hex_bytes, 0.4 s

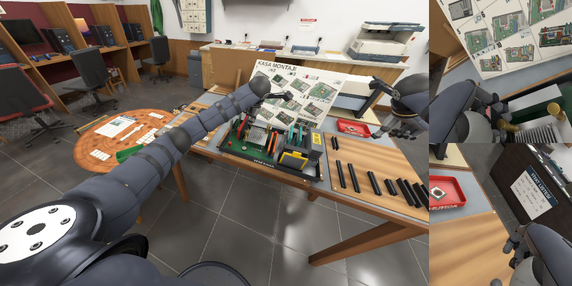R 613 341 394, -1 100 0, 99 0 14, 25, tips 17 19 106, 16 75 108, 6 44 74, -10 40 66, -21 39 60. L 172 374 554, -1 100 2, -17 1 -99, 0, tips 6 -37 124, 25 -55 125, 7 -45 69, -10 -42 62, -21 -41 56. Base. Camera 1263, 0 68 73, 100 0 0

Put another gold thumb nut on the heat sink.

800800800800800800BC3800800800800800800800800800800800800800800800800800800800800800ED08398658017C47A27FF800800800800800800800800800800800800
